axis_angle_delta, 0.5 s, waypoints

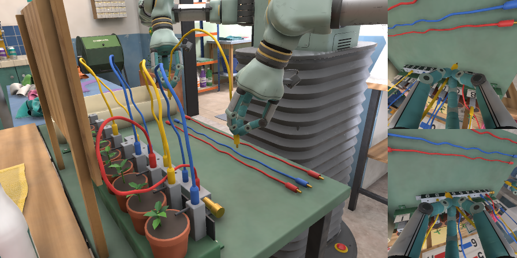R 461 -117 186, 15 34 -93, 37 85 37, 0, tips 0 -7 147, 7 3 148, -8 3 147. L 459 172 133, 16 -34 -93, -37 85 -38, 0, tips 0 6 147, 8 -4 147, -8 -4 147. Base. Camera 826 552 348, -51 -77 -38, -82 57 -5

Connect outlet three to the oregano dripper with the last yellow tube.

right position: 12.0 10.0 -0.1; rotation: 0.96 -0.20 -0.20 2.5; thumb: 0.0 0.6 -0.3; index: -0.9 -0.4 -0.6; middle: 1.0 -0.4 -0.5
left position: 8.2 -6.3 -0.4; rotation: -0.90 -0.31 0.30 2.6; gripper: 0.0; thumb: 0.0 -0.6 -0.3; index: -0.9 0.5 -0.5; middle: 0.8 0.4 -0.4
base: 0.0 0.0 0.0
